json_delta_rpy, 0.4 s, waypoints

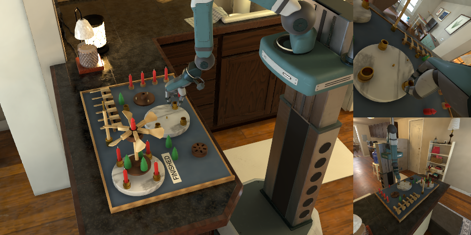R 433 -208 974, 0 -2 -100, 87 -50 1, 5, tips 14 32 123, 17 59 125, 7 45 64. Base. Camera 955 994 2008, -31 -70 -65, -91 41 -1

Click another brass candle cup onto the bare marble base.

{"arm": {"position": {"x": -0.9, "y": 0.9, "z": -14.9}, "rotation": {"roll": 0.2, "pitch": 0.2, "yaw": 0.1}, "grip": 0.00, "thumb": {"thumb_x": 7.5, "thumb_y": 39.9, "thumb_z": -21.6}, "index": {"index_x": 8.3, "index_y": -40.0, "index_z": -25.0}, "middle": {"middle_x": 0.0, "middle_y": 1.0, "middle_z": -0.5}}}
